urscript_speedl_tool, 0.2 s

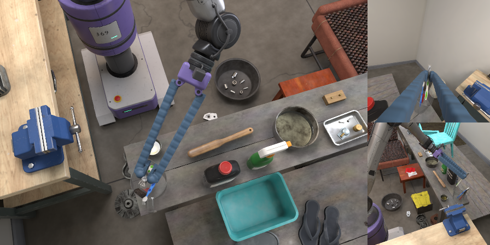R -101 773 125, -44 48 -76, -90 -16 41, 6. Camera 1793, -1 95 32, 100 1 0

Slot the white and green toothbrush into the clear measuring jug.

speedl(in_tool([0.038, 0.053, 0.070, -0.18, 0.10, 0.31]), a=5)
rq_move(250)
